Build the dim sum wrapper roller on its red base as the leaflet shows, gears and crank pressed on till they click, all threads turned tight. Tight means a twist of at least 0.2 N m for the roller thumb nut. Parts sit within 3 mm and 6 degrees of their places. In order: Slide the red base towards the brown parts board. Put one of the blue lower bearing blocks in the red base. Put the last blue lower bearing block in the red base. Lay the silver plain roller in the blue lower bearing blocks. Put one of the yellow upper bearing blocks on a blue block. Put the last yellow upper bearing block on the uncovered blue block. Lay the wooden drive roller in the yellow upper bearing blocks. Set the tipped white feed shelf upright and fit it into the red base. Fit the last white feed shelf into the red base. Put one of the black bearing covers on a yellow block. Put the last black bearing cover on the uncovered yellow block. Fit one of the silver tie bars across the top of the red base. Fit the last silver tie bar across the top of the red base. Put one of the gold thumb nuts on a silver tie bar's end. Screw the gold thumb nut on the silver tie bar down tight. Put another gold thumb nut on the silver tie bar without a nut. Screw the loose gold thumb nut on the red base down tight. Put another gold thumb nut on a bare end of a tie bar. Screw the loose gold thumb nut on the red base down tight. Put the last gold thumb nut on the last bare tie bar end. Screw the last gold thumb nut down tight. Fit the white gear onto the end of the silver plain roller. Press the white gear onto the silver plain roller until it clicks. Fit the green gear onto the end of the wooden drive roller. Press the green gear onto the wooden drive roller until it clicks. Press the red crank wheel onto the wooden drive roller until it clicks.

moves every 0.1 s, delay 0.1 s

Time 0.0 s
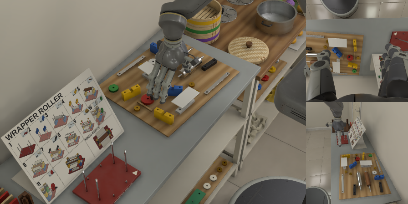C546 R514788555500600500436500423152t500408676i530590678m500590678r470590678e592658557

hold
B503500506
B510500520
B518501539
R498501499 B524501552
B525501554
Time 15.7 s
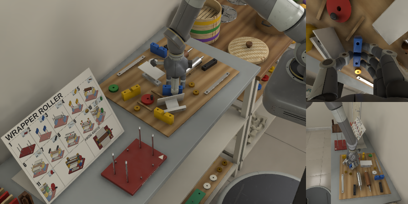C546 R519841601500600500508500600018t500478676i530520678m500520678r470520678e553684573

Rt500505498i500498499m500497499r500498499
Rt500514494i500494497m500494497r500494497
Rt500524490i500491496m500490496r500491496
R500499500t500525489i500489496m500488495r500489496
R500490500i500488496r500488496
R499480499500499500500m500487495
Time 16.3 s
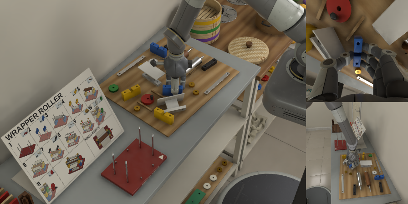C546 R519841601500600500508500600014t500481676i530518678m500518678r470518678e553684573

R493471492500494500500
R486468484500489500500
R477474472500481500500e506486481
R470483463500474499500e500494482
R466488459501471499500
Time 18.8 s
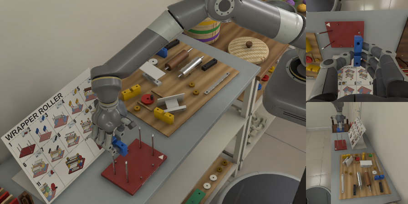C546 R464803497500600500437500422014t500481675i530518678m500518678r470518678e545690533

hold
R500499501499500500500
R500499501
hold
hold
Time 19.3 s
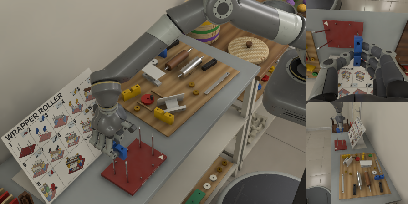C546 R463805496500600500440500420014t500481675i530518678m500518678r470518678e544691532

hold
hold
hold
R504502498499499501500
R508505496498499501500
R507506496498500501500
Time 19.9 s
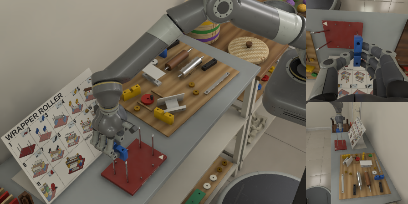C546 R465806495499600498441498419014t500481675i530518678m500518678r470518678e545690533

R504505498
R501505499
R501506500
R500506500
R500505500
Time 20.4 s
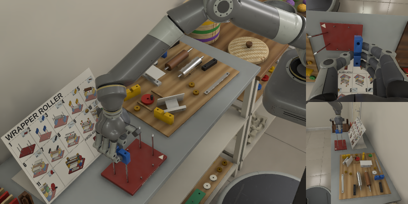C546 R466810494498600497440497420014t500481675i530518678m500518678r470518678e544691533

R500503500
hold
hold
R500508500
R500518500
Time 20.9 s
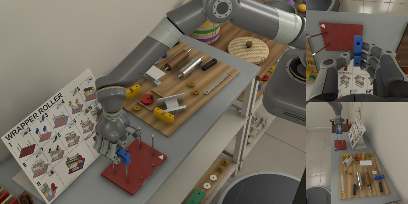C546 R466811494498600497441497420014t500481675i530518678m500518678r470518678e544691533

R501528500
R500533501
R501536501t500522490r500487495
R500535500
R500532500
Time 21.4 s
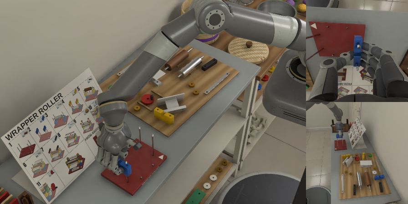C546 R466828494499600498441497420014t500481676i530518678m500518678r470518678e540700532

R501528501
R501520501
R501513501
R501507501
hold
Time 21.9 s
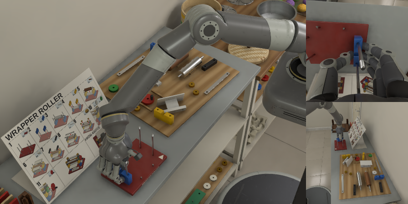C546 R466840494498600497441497420014t500481675i530518678m500518678r470518678e536709530

hold
Rt500516493i500491496m500490496r500490496
R501501501500499500500t500506498i500497499m500496499r500497499
Rt500499500i500501500m500501500r500501500
R501499501500501500500t500498500i500502500m500502500r500502500
R501491501t500497500i500503500m500503500r500503500
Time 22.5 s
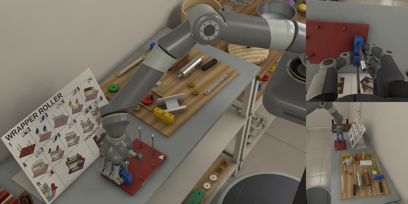C546 R466840494498600497441496419017t500480676i530520678m500520678r470520678e536709531

R500481501t500496500i500504500m500504500r500504500
R500467501t500492500i500507500m500507500r500507500
R501458500i500505500m500505500r500505500
R500452499
R500449501
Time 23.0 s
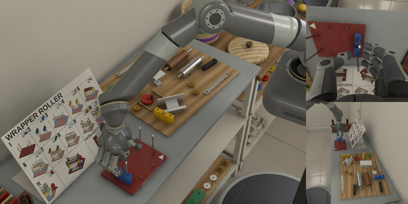C546 R466824494498600497440496420031t500472676i530527678m500527678r470527678e540700532

R502451509
R504458520
R508477535
R510495546
R511504552501500499500
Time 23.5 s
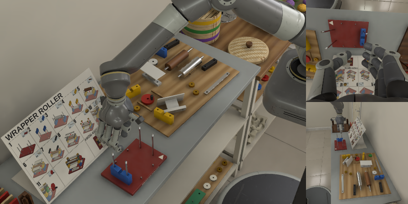C546 R469805509498600497440496420033t500471676i530527678m500527678r470527678e549683541

R511506552
R511507551
R511507551
R511507552
R511506551
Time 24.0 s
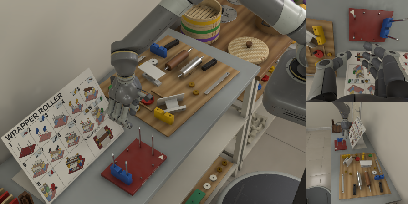C546 R475808537498600498441497420033t500471676i530527678m500527678r470527678e553679556

R512506551
R512506551501501499500
R511507551
R510507551
R511507552
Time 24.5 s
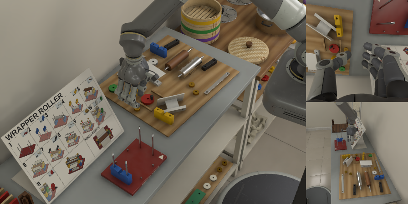C546 R481812565499600499440498420033t500471676i530527678m500527678r470527678e557678569

R512507552
R512507551
R511506550
R510506551
R510506551
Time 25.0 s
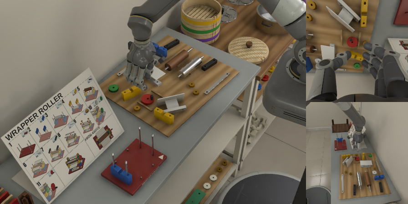C546 R487815590499600498440498420033t500471676i530527678m500527678r470527678e561680581

R511507551501501500500
R511506551
R512506551
R511506552
R511507551
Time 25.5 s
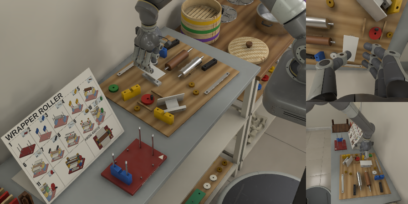C546 R493819622499600499439499421033t500471676i530527678m500527678r470527678e566687596

R511507551501500499500
R511507551
R511507551
R512507551
R511507550
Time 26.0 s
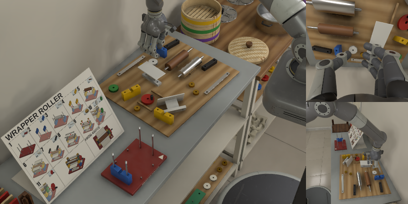C546 R499823647500600500439500420033t500471676i530527678m500527678r470527678e568695606

R510508546
R508510539501501500500
R505513525
R502515511
R500510503
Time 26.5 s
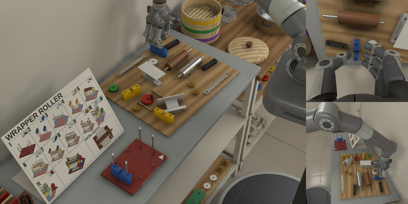C546 R503828667500600499439500421033t500471676i530527678m500527678r470527678e570708615

hold
R500500500
hold
hold
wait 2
R501507500
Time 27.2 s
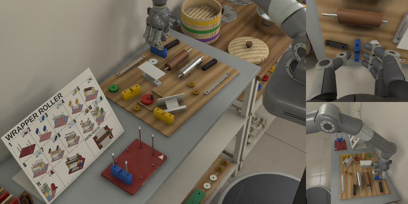C546 R503830667500600500439500421033t500471676i530527678m500527678r470527678e570710615

R500515500
R500519500
R499519500
R500518500
R500514500
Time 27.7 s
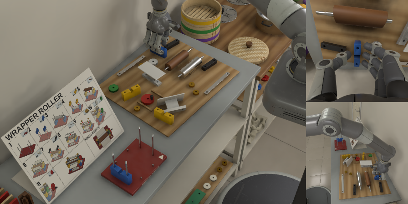C546 R503838667500600500439500421033t500471676i530527678m500527678r470527678e569716616

R501508500
hold
hold
hold
Rt500504500i500496500m500495500r500496500
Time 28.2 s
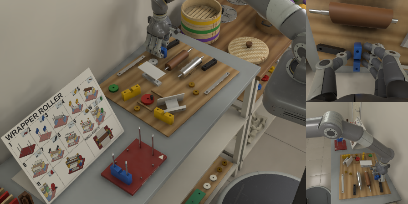C546 R503842667500600500439500421033t500471676i530527678m500527678r470527678e568718616

Rt500505500i500495500m500494500r500495500
Rr500495500
Rt500505500i500495500m500494500r500495500
Rt500505500i500495500m500494500r500495500
Ri500495500m500494500r500495500
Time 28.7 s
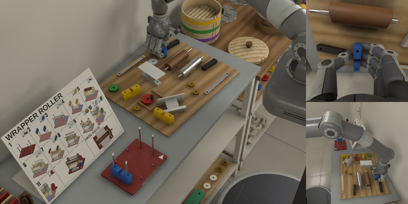C546 R503842667500600500439500421021t500476676i530521678m500520679r470521678e568718616

Rt500505500i500495500m500494499r500495500
Rt500499500i500495500m500499499r500495500
Rt500501500i500499500m500497499r500499500
Rt500510496i500496498m500493498r500496498
Rt500520492i500493496m500489496r500492496
Rt500526488i500489495m500487495r500488495
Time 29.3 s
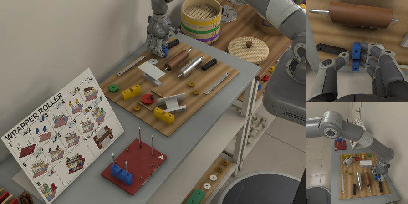C546 R503842667500600500439500421016t500478676i530517678m500517678r470517678e568718616

R500498500m500487495
R500490500t500523490i500489496m500486495
R500480498500501500500
R500471489500506500500
R501468477500513500500e506464491
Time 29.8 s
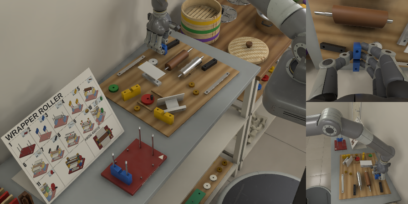C546 R503836667500600500437500422014t500479675i530517678m500517678r470517678e569715616

R502474463500521500500e504459484
R504484452499528500500
R504490447499530500500
R504490446499531499500
R504490446499531499500
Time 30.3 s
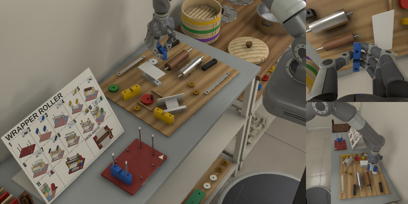C546 R505825643499600500409500458014t500479675i530517678m500517678r470517678e570694606

R503490446500531500500
R502490447500532500500
R501489447499532499500
R500489447499532499500
R499490447500532500500
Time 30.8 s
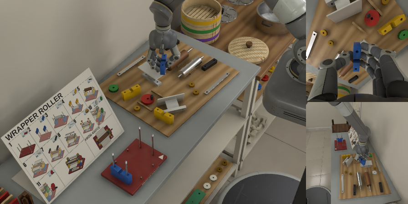C546 R506819611500600500403500524014t500479675i530517678m500517678r470517678e565676582

R499490446500532500500
R498489446499533499500
R496489447499533499500
R495490448500533500500
R493490447500533500500
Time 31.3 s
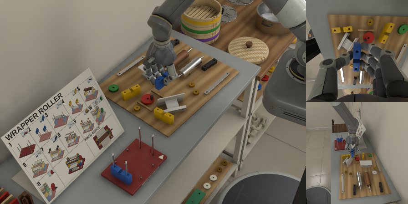C546 R505814585500600500430500572014t500479675i530517678m500517678r470517678e564669564

R492489447500533499500
R491489448500533499500
R489490448500534500500
R488489448500534500500
R487489449500534500500
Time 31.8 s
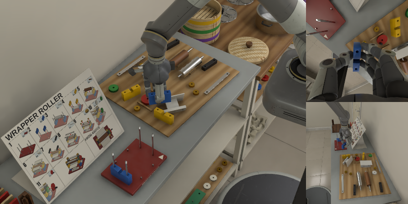C546 R499808553500600500494500600014t500479675i530517678m500517678r470517678e564666537

R486489449500534500500
R487490449500533500500
R487490453500531500500
R489493459500528500500
R493501472500519501500
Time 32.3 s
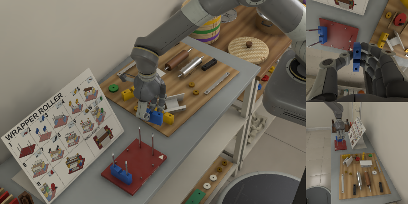C546 R493803528501600500547499588014t500479675i530517678m500517678r470517678e566668520

R496509485500510501500
R498508495499504500500
hold
R501500500500500500500
hold
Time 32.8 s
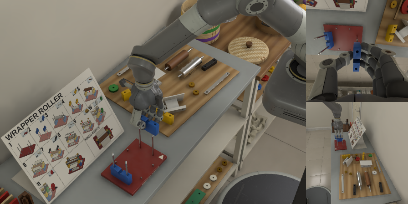C546 R491805522500600500560500580014t500479675i530517678m500517678r470517678e565671514

hold
hold
hold
hold
hold
R496502503501500499500
